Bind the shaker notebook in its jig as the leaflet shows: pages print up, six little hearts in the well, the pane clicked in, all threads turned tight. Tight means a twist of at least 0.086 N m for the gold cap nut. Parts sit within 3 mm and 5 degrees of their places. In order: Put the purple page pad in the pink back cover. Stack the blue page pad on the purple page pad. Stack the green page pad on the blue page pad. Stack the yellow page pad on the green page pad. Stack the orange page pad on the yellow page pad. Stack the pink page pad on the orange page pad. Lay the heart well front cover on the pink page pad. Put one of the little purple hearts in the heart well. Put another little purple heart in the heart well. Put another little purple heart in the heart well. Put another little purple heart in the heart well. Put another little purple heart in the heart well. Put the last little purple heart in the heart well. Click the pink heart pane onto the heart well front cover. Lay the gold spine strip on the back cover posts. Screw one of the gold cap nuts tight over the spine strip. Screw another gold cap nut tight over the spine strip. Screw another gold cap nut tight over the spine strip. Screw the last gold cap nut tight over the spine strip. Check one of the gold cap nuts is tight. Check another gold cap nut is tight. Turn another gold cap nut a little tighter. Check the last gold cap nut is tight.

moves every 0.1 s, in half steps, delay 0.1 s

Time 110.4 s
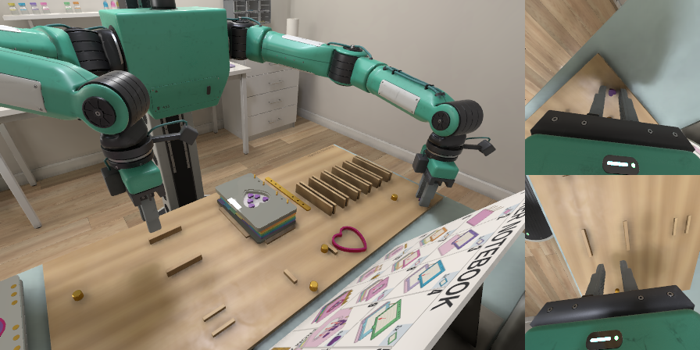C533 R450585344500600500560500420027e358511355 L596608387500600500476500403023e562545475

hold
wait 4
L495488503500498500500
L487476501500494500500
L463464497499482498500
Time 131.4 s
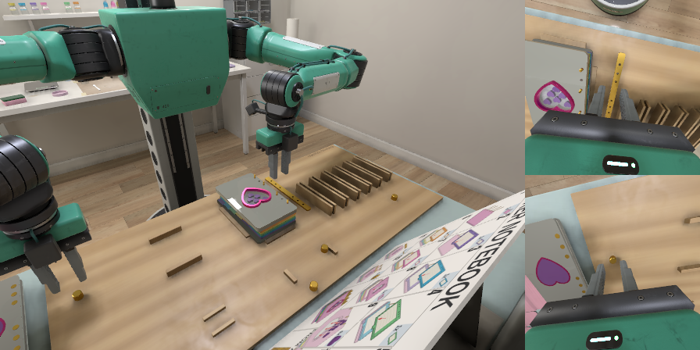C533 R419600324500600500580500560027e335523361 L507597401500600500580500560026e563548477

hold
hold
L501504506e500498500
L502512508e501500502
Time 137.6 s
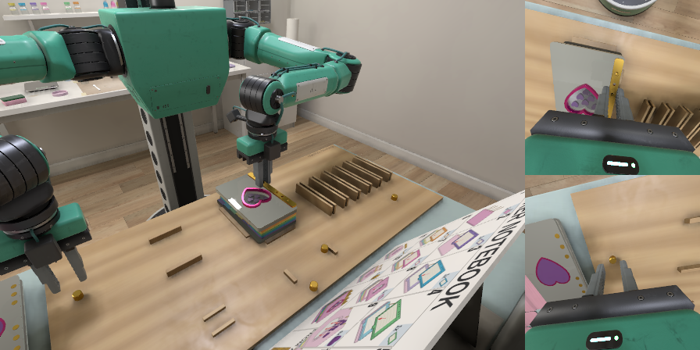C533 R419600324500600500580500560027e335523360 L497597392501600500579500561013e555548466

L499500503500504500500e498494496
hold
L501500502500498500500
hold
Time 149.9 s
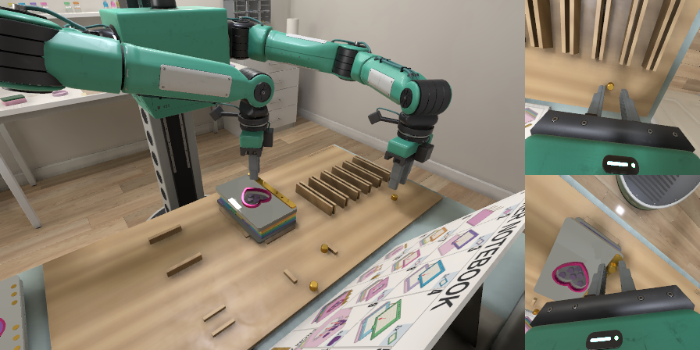C533 R493596401499600500511500599022e413516359 L579599392500600500580500561027e568545486

R498498501500500500478
hold
hold
hold
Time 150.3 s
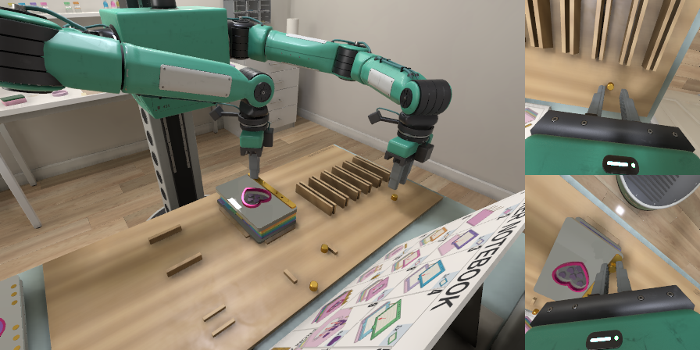C533 R493596401499600501511499599014e413516359 L579599392500600500580500561027e568545486

R498498501499508498500
R498498501499546498500
R498498501500588500500e504486505
R498498501500606500500
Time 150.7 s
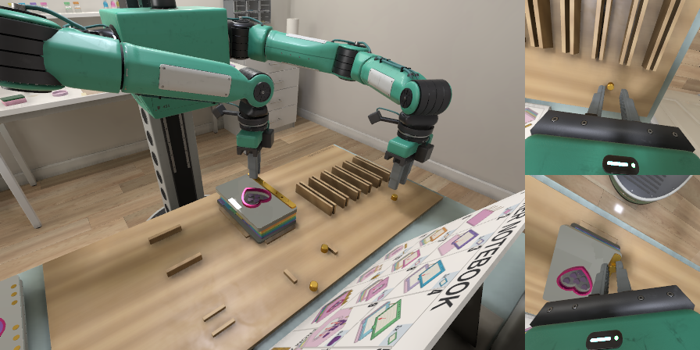C533 R493596401500600500526500597014e413515359 L579599391500600500580500561027e568545486

R498498501500608500500
R498498501500610500500
R498498501499608498500e504486505
R498498501499608498500
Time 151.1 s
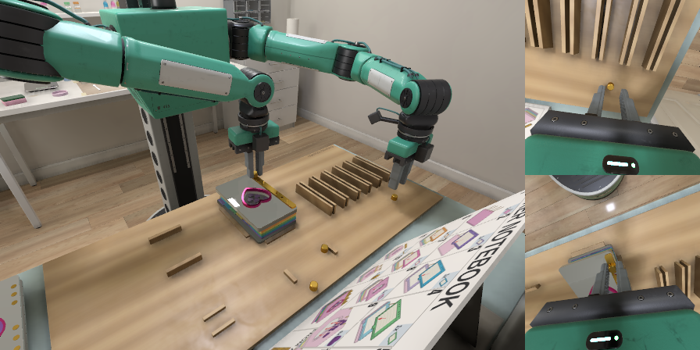C533 R493596401499600501593500537014e414512360 L579599391500600500580500561027e568545486

R498498501500608500500
R498496501502608499500e505486506
R498496501501608497500
R498496501499610498500
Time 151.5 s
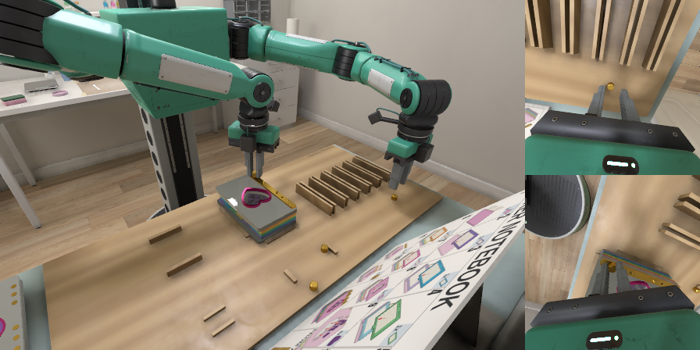C533 R493596401500600501590501456014e415508361 L579599391500600500580500561027e568545486

R498496501500610500500e508484507
R498496501500608500500
R498496501500606500500
R498496501500608500500e508478512
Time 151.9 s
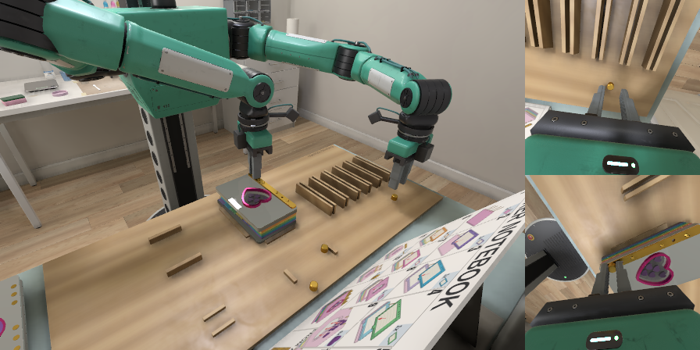C533 R493596401500600501537501407014e415504362 L579599391500600500580500561027e568544486

R496496502500608500500
R496496502500608500500
R498496501500608500500
R498496501500610500500e512474516
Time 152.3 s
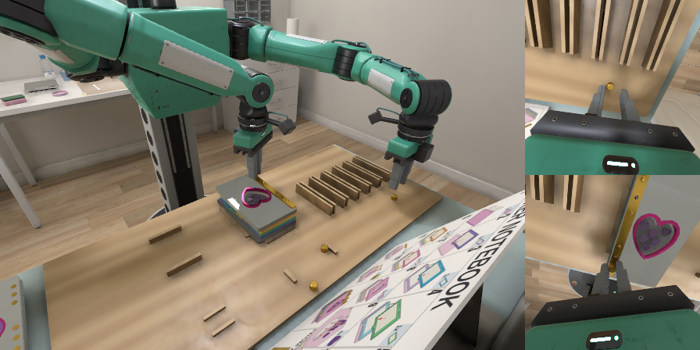C533 R493596401500600501447501415014e417499365 L579599391500600500580500561027e568545486

R498496501500608500500
R498496501500608500500
R498496501500608500500
R498496501500608500500
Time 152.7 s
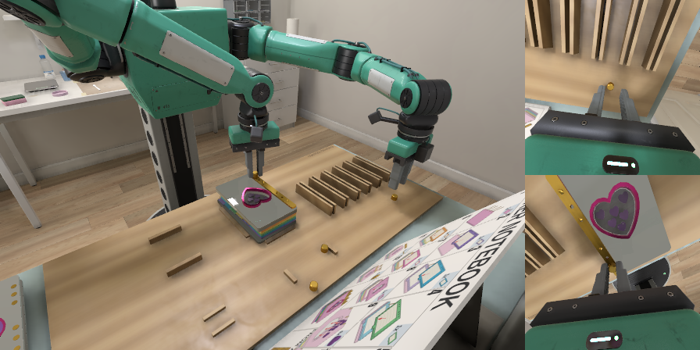C533 R493596401500600501402500482014e419493368 L579599392500600500580500561027e568545486

R498496501500602500500
R498496501500564500500
hold
hold
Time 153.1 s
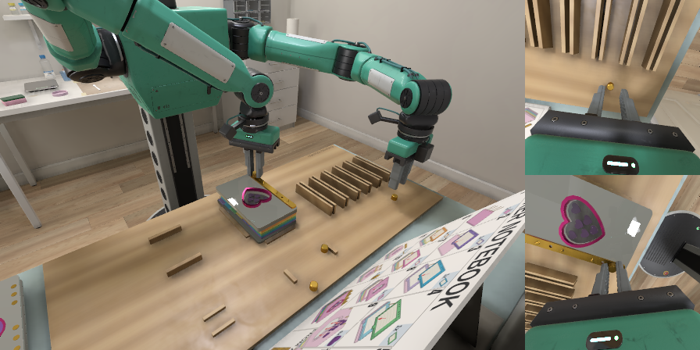C533 R493596401500600501408500539014e420488372 L579599392500600500580500561027e568545486

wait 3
R498494501
hold
R497494503
hold
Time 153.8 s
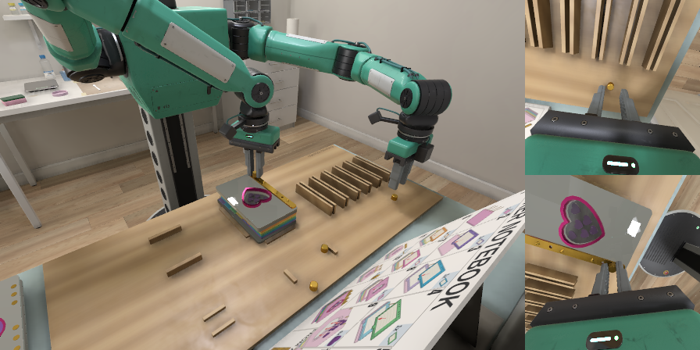C533 R493596401500600501408499540014e420488372 L579599391500600500580500561027e568545486

hold
R499494503500500500510
R498494501500500500508
hold
hold
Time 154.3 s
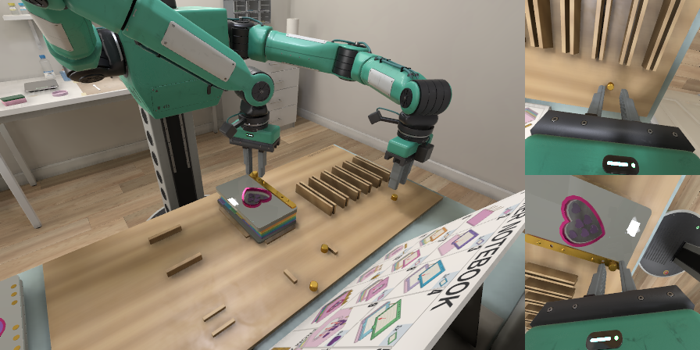C533 R493596401500600501408499540024e420488372 L579599392500600500580500561027e568545486

R498500501500492500500
R496500502498454501500e501512493
R496498502497414499500
R496498502500396500500
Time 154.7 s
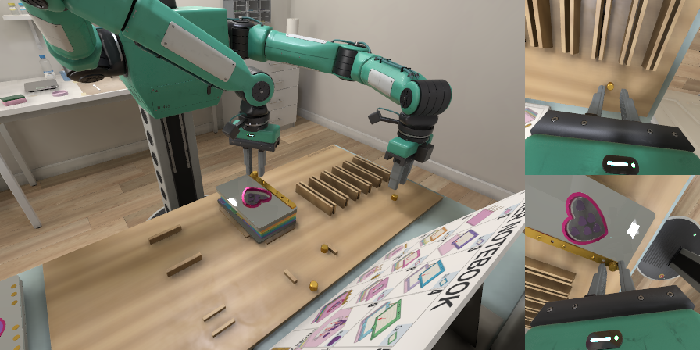C533 R493596401499600500403499525022e420489372 L580599392500600500580500561027e568545486

R497500499500392500500
R497500499500392500500
R498498501500392500500e495530485
R498498501500392500500
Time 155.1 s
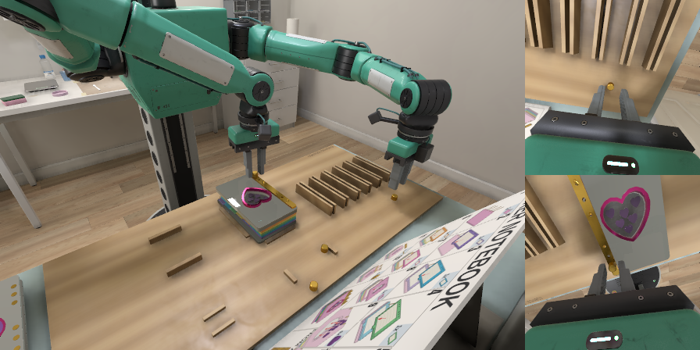C533 R493596401500600501410500456022e418496367 L579599391500600500580500561027e568545486

R498498501500390500500
R496498502500392500500
R498500501500394500500e495522489
R498500501500392500500
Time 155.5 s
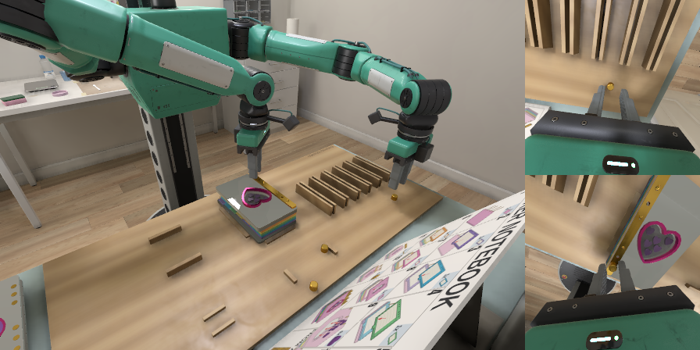C533 R493595401499600501483501401022e416502364 L579599392500600500580500561027e568545486

R498498501500392500500
R496498500500390500500
R496500502500390500500e497520493
R498500501499394498500
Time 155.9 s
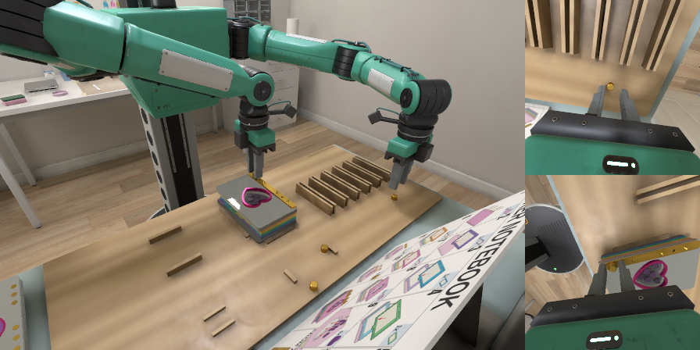C533 R493596401499600501562501422022e415507361 L579599392500600500580500561027e568544486

R499498503500392500500
R498498501500390500500e500518496
R497498499500390500500
R498498501500392500500
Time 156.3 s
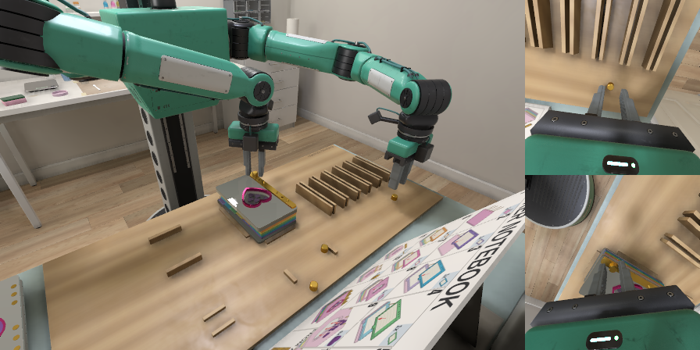C533 R493596401500600501600500493022e414510360 L579599392500600500580500561027e568545486

R498498501500390500500
R498498501498392501500e501514497
R498500501498392501500
R498500501500392500500
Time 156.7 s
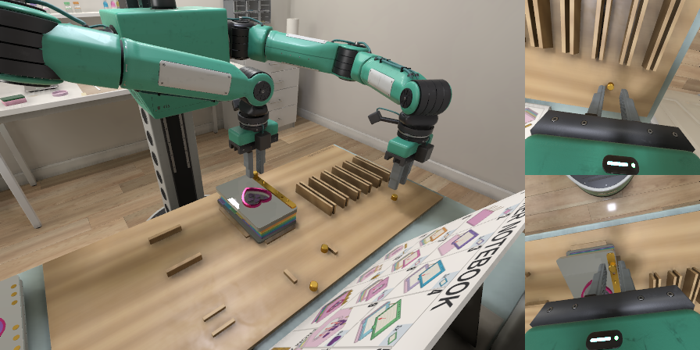C533 R493596401500600501572500569022e413513359 L579599391500600500580500561027e568545486

R498498501500400500500e498512496
R498498501500440500500
R496500502500478500500
hold
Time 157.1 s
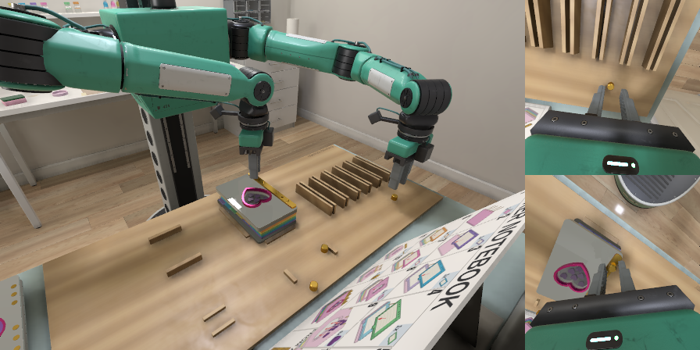C533 R493596401500600501515499599022e413515359 L579599391500600500580500561027e568544486

hold
R498498501500500500478
hold
hold
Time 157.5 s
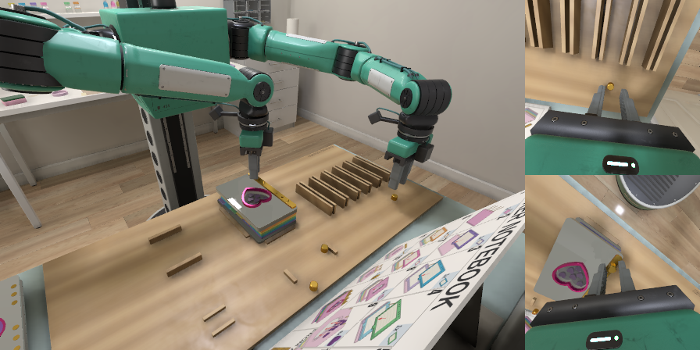C533 R493596401500600501511499599018e413516358 L579599392500600500580500561027e568545486

hold
R498498501500508500500
R498498501500548500500
R498498501500588500500e503490503
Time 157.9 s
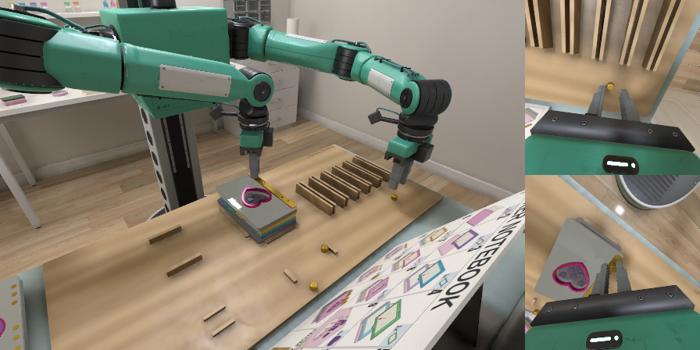C533 R493596401500600501513499599013e413516359 L579599391500600500580500561027e568545486

R498498501500604500500
R498498501500606500500
R498498501499610498500e504488505
R498498501499610498500
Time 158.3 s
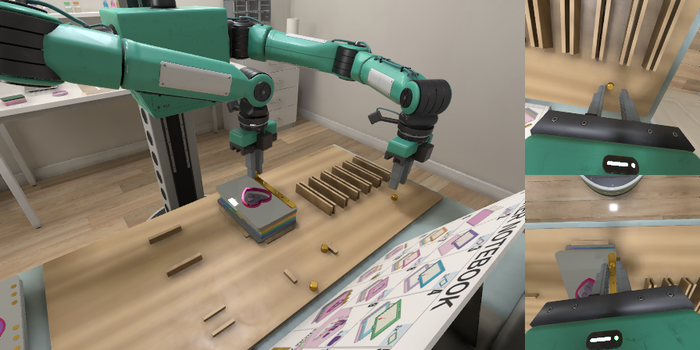C533 R493596401500600501576500565013e414513359 L579599392500600500580500561027e568544486

R498498501500608500500
R498498501500608500500e504488505
R498498501500608500500
R498498501499608498500e505484506
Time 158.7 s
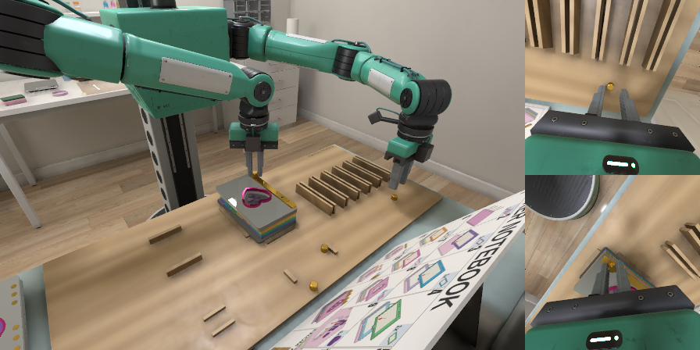C533 R493596401500600501599501486013e414510360 L579599391500600500580500561027e568545486

R497498499499608498500
R496496500500610500500e503482507
R496496502500608500500
R496496502500608500500
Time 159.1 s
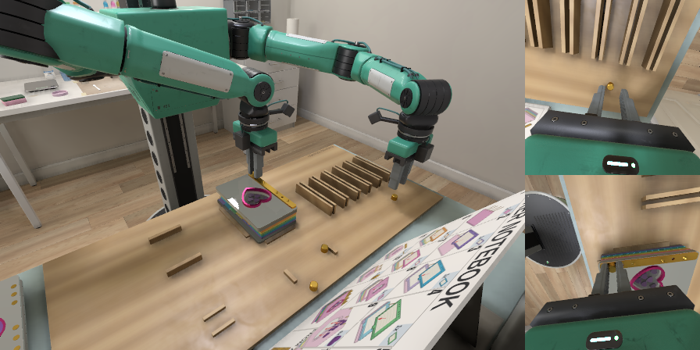C533 R493596401500600501556501417013e415506362 L580599392500600500580500561027e568545486

R496496502499608498500e506480508
R496496502499608498500
R496496502500608500500e508478512
R497496503502608499500
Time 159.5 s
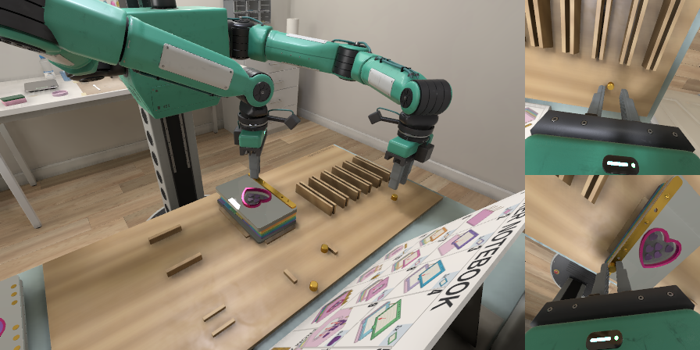C533 R493596401500600500475500403013e416501364 L579599391500600500580500561027e568544486

R497496503502610499500
R497496503500608500500e511476515
R497496503500608500500
R497496503502610499500
